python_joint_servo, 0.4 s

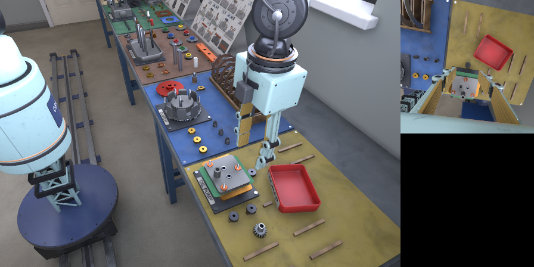R joints 44 45 91 0 45 -47, 639 -596 113, 0 0 -100, 4 -100 0, 74. Torso joints 152. Camera 344 -944 584, 29 66 -69, 92 -40 0
arm.servo_j([0.775, 0.782, 1.581, -0.001, 0.778, -0.818])
arm.gripper.move(0.074)
torso.move(0.152)

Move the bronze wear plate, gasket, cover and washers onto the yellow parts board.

arm.servo_j([0.826, 0.737, 1.687, 0.001, 0.723, -0.846])
arm.gripper.move(0.135)
